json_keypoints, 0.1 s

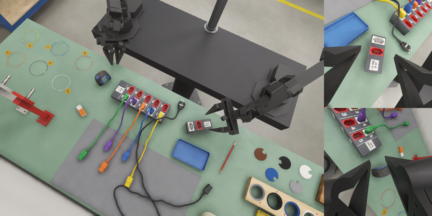R 367 -288 151, 62 22 -75, 78 -29 56, 29. L 394 206 106, 38 -57 -73, -82 -57 1, 66. Camera 692 78 856, -32 -11 -94, -47 88 6
{"right": {"points": [292.5, -314.4, 241.0, 348.1, -280.5, 137.3, 386.2, -294.7, 164.7]}, "left": {"points": [348.4, 273.4, 194.0, 359.1, 180.9, 107.0, 429.6, 230.2, 105.7]}}

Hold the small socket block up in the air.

{"right": {"points": [305.7, -256.7, 239.2, 352.5, -230.8, 129.0, 392.6, -229.3, 157.3]}, "left": {"points": [364.0, 254.9, 166.9, 373.1, 164.0, 77.9, 444.1, 212.5, 77.2]}}
